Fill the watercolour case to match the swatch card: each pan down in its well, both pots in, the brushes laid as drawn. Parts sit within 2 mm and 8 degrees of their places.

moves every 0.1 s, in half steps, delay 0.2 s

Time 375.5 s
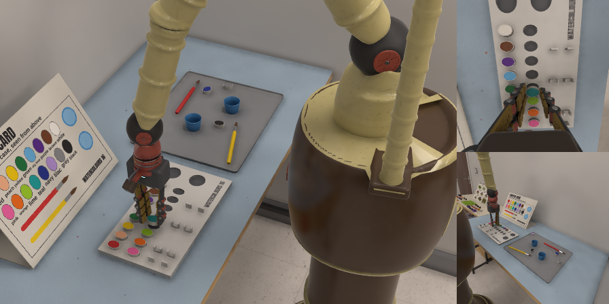C540 R459803553500600500591500458030e497635554

hold
R504506503
R504514503
R504514503
R502510502
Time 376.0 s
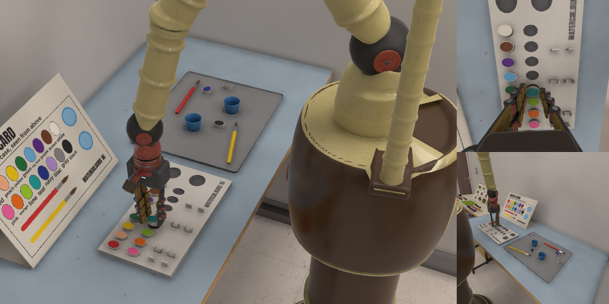C540 R459805553500600500591500458030e496637554

R504508501
R504506501
hold
R502498502
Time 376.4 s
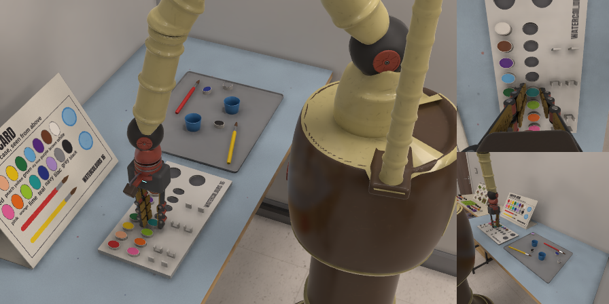C540 R459808553500600500591500458030e495639554

R502498502
hold
R502498500500500500512
hold
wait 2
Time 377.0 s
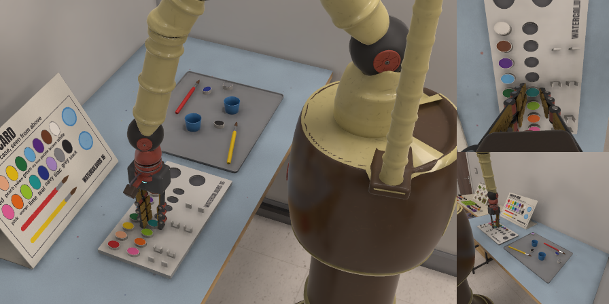C540 R459808553500600500591500458030e495639554

hold
hold
R502492502
R502480502
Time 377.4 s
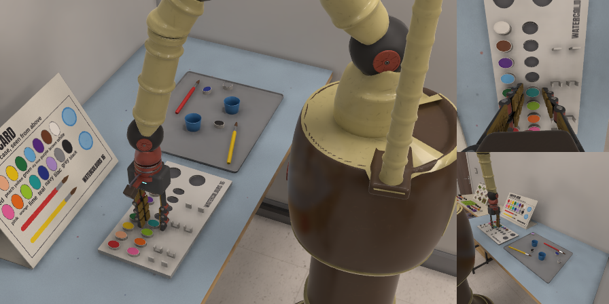C540 R459808553500600500591500458042e495639554

R503464505
R509450526
R515446554500498500500
R522458590500490500500
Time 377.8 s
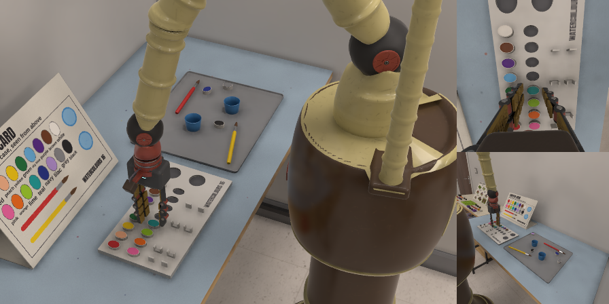C540 R459802555500600500591500458042e498633556

R526474618500480500500
R530488631500472500500
R530494631500468498500
R530496629502466498500
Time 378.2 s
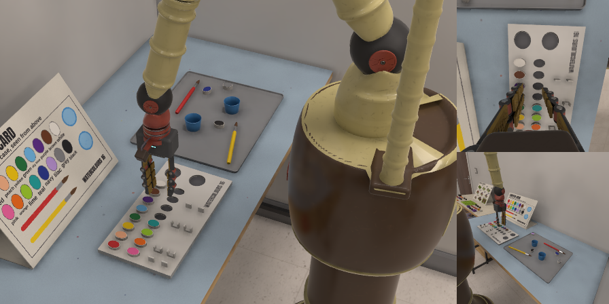C540 R464795579499600499596501471042e503628572

R530496631502464500500
R532498631502464500500
R529498633502464498500
R529498633502464498500
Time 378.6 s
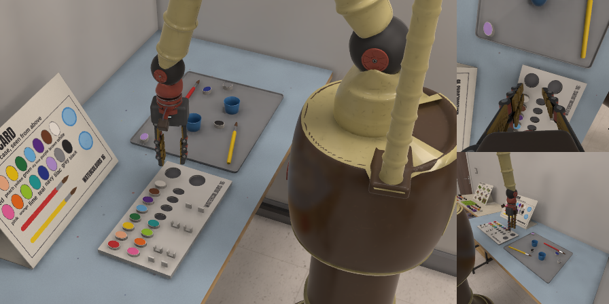C540 R470795607499600499600501496042e508628591

R530498631504464501500
R528496630504464501500
R528496630502464498500
R528496630502462498500
